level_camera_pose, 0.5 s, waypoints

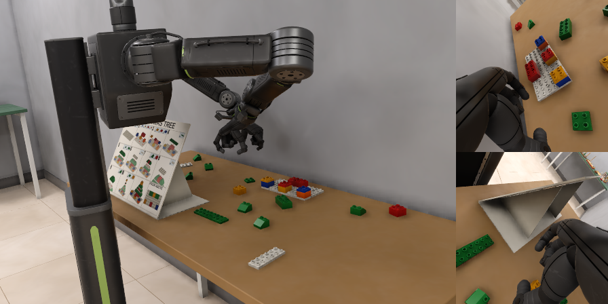R -17 330 1235, 1 100 0, -84 1 55, 28, tips 13 11 91, 13 67 91, 5 37 63, -8 33 55, -18 33 50. L 56 395 1515, 1 100 0, -75 0 66, 28, tips 13 -11 90, 13 -67 92, 5 -37 63, -8 -34 55, -18 -33 50. Base. Camera 506, -2 25 97, 100 8 0
R496583559501600500416501555028t500500500i500500500m500500500r500500500l500500500 L514599629501600500425500566028t500500500i500500500m500500500r500500500l500500500 B500500500

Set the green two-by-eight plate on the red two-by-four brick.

R481590551501600500401501489029m499499500 L514599629501600500425500566029t499500501m500500499
